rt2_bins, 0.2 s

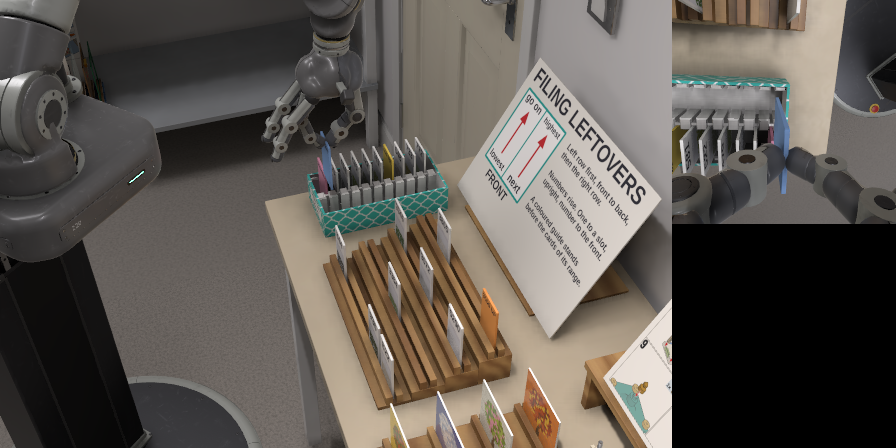R 271 441 987, -7 -8 -99, -66 -75 11, 0, tips 0 -11 175, 30 95 175, 0 11 177, -30 98 175. Base. Camera 1039 -619 1946, -43 61 -67, 84 54 -5

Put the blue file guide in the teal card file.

0 129 129 117 128 128 128 255 128 128 128 128 128 128 128 128 128 128 128 128 128 128 128
